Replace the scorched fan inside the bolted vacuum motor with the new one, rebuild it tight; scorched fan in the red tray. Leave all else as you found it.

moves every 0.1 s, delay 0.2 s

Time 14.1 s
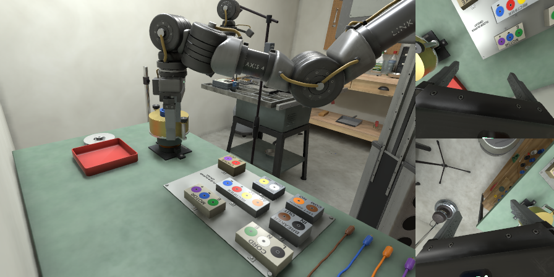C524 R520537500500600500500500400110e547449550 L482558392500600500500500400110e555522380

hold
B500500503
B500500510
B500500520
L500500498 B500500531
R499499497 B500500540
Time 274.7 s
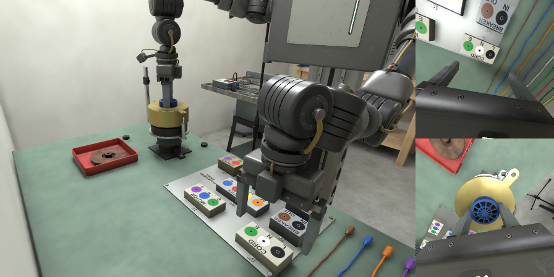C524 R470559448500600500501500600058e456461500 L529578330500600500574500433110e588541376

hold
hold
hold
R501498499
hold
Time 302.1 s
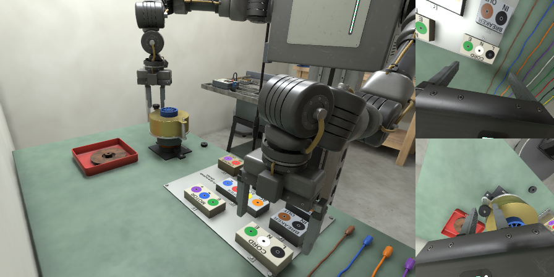C524 R457566464500600500598500522034e455474521 L529578330500600500574500433110e588542376

R500500500500441500500e500495498
R500500500500440500500
R501499499500439501500
R501500500500440501500
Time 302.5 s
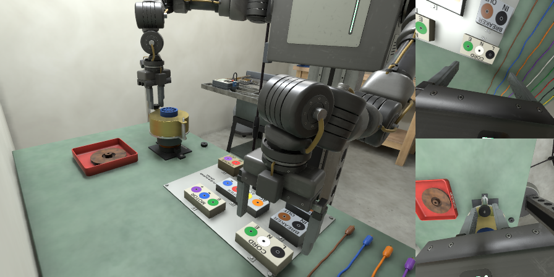C524 R456566464500600500546500589034e455472520 L529578330500600500574500433110e588541376

R500499500500441500500e500496500
R500499500500440500500
R500500500500439500500
R500500500500440500500e500495499
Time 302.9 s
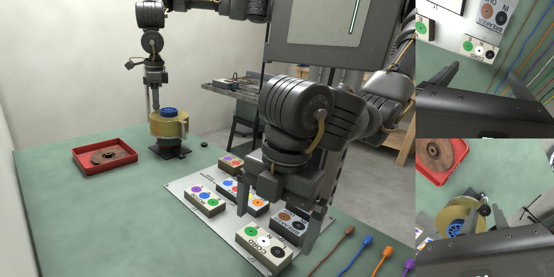C524 R457565464500600500461500592034e455471520 L530578330500600500574500433110e588542376

R500500500500440500500
R501500500500440501500
R501500501500440500500e500496500
R500500501500440500500
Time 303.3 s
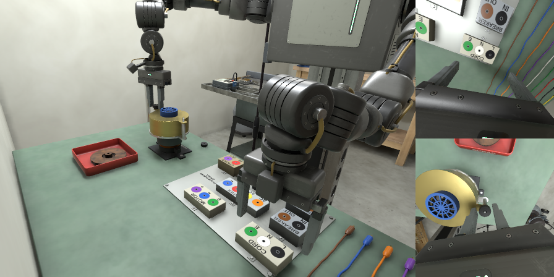C524 R457566464500600500404500529034e455470519 L530578330500600500574500433110e588542376

R500499500500440500500
R500500500500440500500e500496498
R500500500500441500500
R500500499500446500500
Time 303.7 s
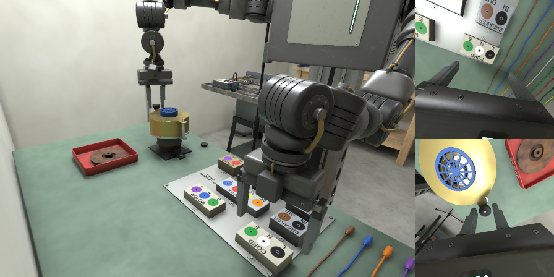C524 R457566465500600500417500444034e455468519 L529578330500600500574500433110e588541376

R500500500500455500500
R500499500500472500500
hold
hold
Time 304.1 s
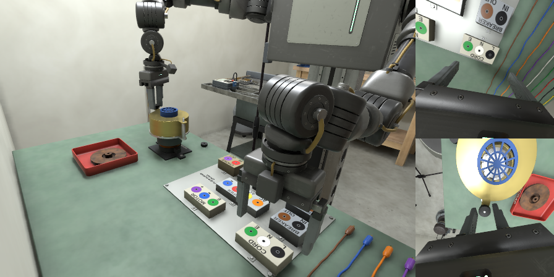C524 R456566465500600500466500406034e455468518 L530578330500600500574500433110e588541376

hold
R500500500500500500466
hold
hold
hold
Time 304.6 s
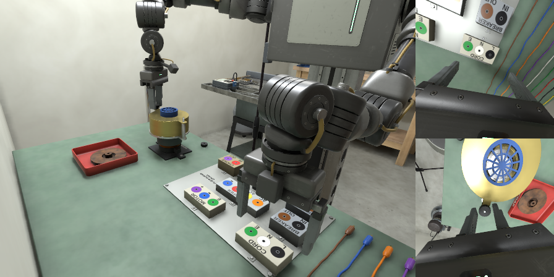C524 R457566464500600500468500405024e455468518 L530578330500600500574500433110e588541376

R500500500500510500500e500497500
R500500500500528500500
R500500500500544500500
R500500500500554500500
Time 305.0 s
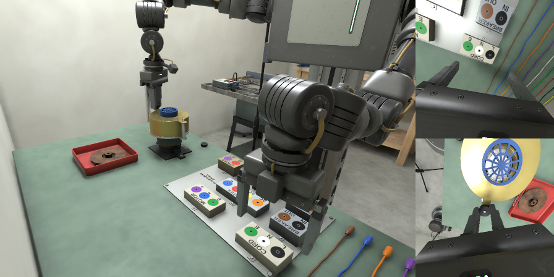C524 R456566464500600500458500409023e455467518 L530578330500600500574500433110e588541376

R500500500500558500500e500502502
R500500500500560500500
R500500500500560500500
R500500500500560500500
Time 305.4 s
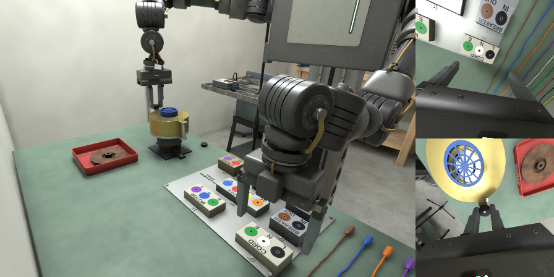C524 R456566464500600500406500466023e455469519 L530578330500600500574500433110e588542376

R500500500500561500500e500502500
R500500500500561500500
R500500500500560500500
R501500500500560500500
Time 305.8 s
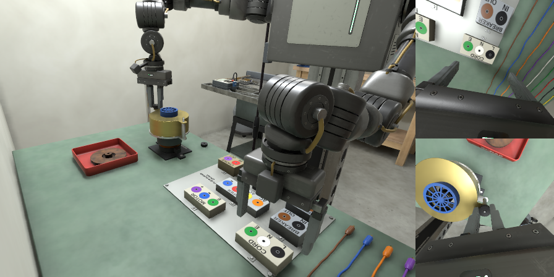C524 R456566464500600500414500551023e455470519 L530578330500600500574500433110e588542376

R501500500500560500500e500501499
R501500500500560500500
R501500500500561500500
R500500500500560500500
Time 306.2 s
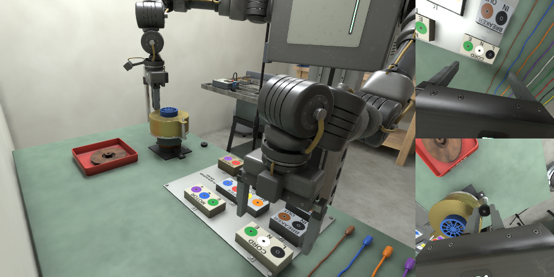C524 R456566464500600500484500599023e455472520 L529578330500600500574500433110e588542376

R500500500500560500500e500502500
R500500500500561500500
R500500500500561500500
R500500500499560500500e501503501
